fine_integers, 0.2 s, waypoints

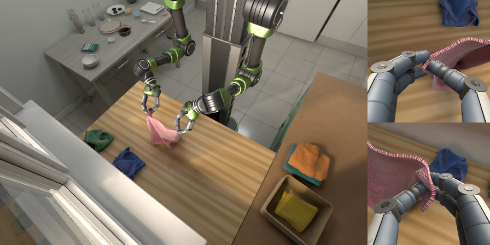R 480 -117 1021, 79 33 -51, 46 -87 15, 0, tips 0 -7 146, 12 4 147, -12 5 147. L 483 80 1020, 65 -19 -74, -24 -97 3, 0, tips 0 5 142, 12 -6 144, -12 -7 144. Base. Camera 820 407 1833, -40 -35 -85, -57 82 -7
48036,-11706,102119,-25333,-7497,-14899,0,0,-681,14606,1152,442,14738,-1152,459,14735,48251,7983,101989,28046,-3232,10819,0,0,523,14164,1151,-632,14388,-1151,-671,14437,0,0,0

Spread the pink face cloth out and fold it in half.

47614,-12725,104137,-25690,-7186,-14624,0,0,1784,13197,1151,-1495,13720,-1152,-1475,13711,47690,7858,103975,27554,-4389,11713,0,0,-715,13529,1152,382,13903,-1152,392,13989,4,4,0
